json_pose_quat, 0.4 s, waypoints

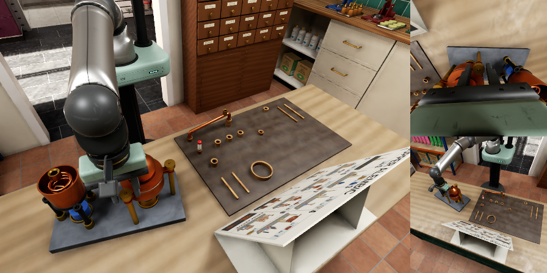R 741 -176 154, 0 0 -100, -15 -99 0, 34. Base. Camera 1053 -181 588, -61 39 -69, 51 86 4
{"arm": {"position": [0.741, -0.176, 0.154], "rotation": [0.001, -0.997, 0.076, 0.000], "gripper": 0.034}, "base": [0.000, 0.000, 0.000]}

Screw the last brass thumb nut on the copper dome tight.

{"arm": {"position": [0.742, -0.177, 0.153], "rotation": [0.002, -0.937, -0.350, 0.000]}}
